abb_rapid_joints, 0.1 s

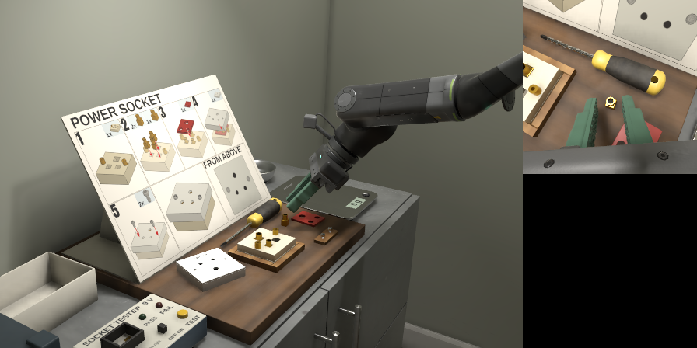R joints -11 41 63 33 48 125, 725 163 78, 41 49 -77, 76 -65 0, 26. Torso joints 263. Camera -58 892 550, 72 -59 -36, -63 -78 1
MoveAbsJ [-10.9,40.7,63.4,32.8,47.8,124.9], vmax, fine, tool0;
g_MoveTo 25.6;
Set_torso [262.6];

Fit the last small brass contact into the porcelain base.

MoveAbsJ [-11.2,41.8,63.1,32.8,46.9,124.7], vmax, fine, tool0;
